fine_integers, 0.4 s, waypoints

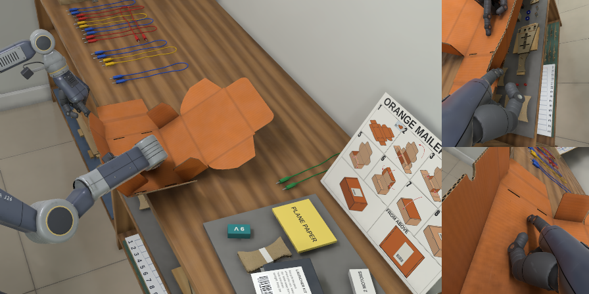R 596 30 780, 3 7 -100, 25 97 8, 0, tips 36 81 83, 27 143 97, 5 40 63, -9 37 58, -21 37 55. L 466 330 811, -9 11 -99, -63 77 14, 0, tips 42 -82 82, 26 -143 97, 6 -40 64, -10 -38 59, -22 -37 55. Base. Camera 272 -1129 1925, 33 68 -65, 92 -40 4
59558,2981,78031,3901,30981,1173,0,3625,8082,8285,2713,14334,9691,538,4015,6312,-946,3737,5840,-2087,3743,5463,46559,33005,81134,10359,-29030,-2077,0,4165,-8172,8221,2637,-14328,9705,554,-4016,6416,-975,-3788,5883,-2153,-3714,5466,0,0,0

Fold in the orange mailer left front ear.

59389,2710,77053,3903,31097,841,210,3639,7421,8668,2647,14299,9735,539,4185,6741,-949,3678,5898,-2039,3719,5530,51581,32008,84321,7156,-30022,-2728,0,4142,-8197,8166,2707,-14464,9531,498,-4067,6433,-955,-3783,5888,-2131,-3707,5463,37,-49,8
